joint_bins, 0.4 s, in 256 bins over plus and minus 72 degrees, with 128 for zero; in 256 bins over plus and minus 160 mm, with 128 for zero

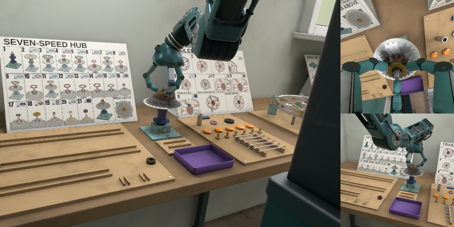R joints 26 34 70 37 -87 115, 563 -165 134, -1 0 -100, -74 -67 1, 44, tips 0 -31 136, 26 15 136, -26 15 136. Torso joints 776. Base. Camera -198 317 367, 79 -53 -32, -52 -84 11

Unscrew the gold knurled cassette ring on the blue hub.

119 117 148 85 154 205 56 128 133 128 123 125 128 133 125 128 128 128 128 128
